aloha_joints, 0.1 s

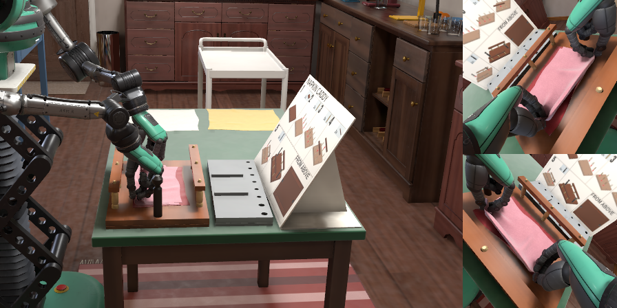R joints -11 62 -12 110 57 -52 8, 345 -320 808, -24 3 -97, 93 29 -22, 0, tips 13 35 125, 21 48 121, 4 49 121, -10 38 59, -21 37 55. L joints 33 5 -66 88 17 -74 45, 357 -127 807, -23 0 -97, -90 39 21, 0, tips 11 -35 125, 21 -48 121, 4 -50 121, -10 -38 58, -21 -37 55. Torso joints 325. Base. Camera 385 -1682 1406, 12 93 -34, 99 -12 3
[0.572, 0.094, -1.143, 1.535, 0.296, -1.300, 0.783, 0.00, 0.011, -0.035, 0.125, 0.021, -0.048, 0.121, 0.004, -0.050, 0.121, -0.010, -0.038, 0.058, -0.021, -0.037, 0.055, -0.190, 1.085, -0.212, 1.917, 0.998, -0.915, 0.139, 0.00, 0.013, 0.035, 0.125, 0.021, 0.048, 0.121, 0.004, 0.049, 0.121, -0.010, 0.038, 0.059, -0.021, 0.037, 0.055, 0.325, 0.000, 0.000, 0.000]

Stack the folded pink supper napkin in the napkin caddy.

[0.572, 0.093, -1.143, 1.534, 0.296, -1.299, 0.783, 0.00, 0.012, -0.036, 0.124, 0.020, -0.047, 0.121, 0.004, -0.051, 0.123, -0.010, -0.038, 0.059, -0.020, -0.037, 0.055, -0.190, 1.084, -0.212, 1.917, 0.998, -0.914, 0.138, 0.00, 0.014, 0.037, 0.125, 0.021, 0.046, 0.120, 0.004, 0.048, 0.120, -0.010, 0.038, 0.059, -0.021, 0.037, 0.055, 0.325, 0.000, 0.000, 0.000]
